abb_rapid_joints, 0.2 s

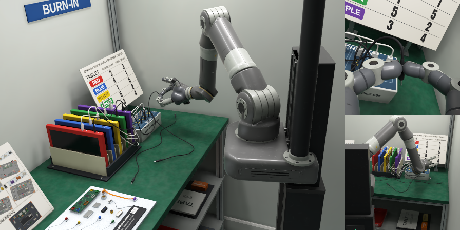R joints 58 48 -6 112 -24 -77 108, 529 -535 184, 91 -36 -22, -26 -89 36, 0, tips 0 -13 158, 30 96 176, 0 10 161, -30 108 170. Torso joints 783. Base. Camera 108 1139 854, 19 -89 -41, -98 -18 -6
MoveAbsJ [58.2,47.9,-6.1,111.9,-24.1,-77.1,108.2], vmax, fine, tool0;
g_MoveTo 0.1;
Set_thumb [0.0,-13.0,158.1];
Set_index [30.3,95.7,176.3];
Set_middle [0.0,10.4,160.7];
Set_ring [-30.3,108.4,170.0];
Set_torso [783.4];
Set_base [0.0,0.0,0.0];

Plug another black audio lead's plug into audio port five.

MoveAbsJ [64.9,58.8,-0.3,99.6,-31.0,-85.4,120.6], vmax, fine, tool0;
g_MoveTo 0.0;
Set_thumb [0.0,3.7,146.1];
Set_index [30.3,95.4,176.4];
Set_middle [0.0,-15.7,141.6];
Set_ring [-30.3,108.6,170.2];
Set_base [0.1,-0.1,0.0];
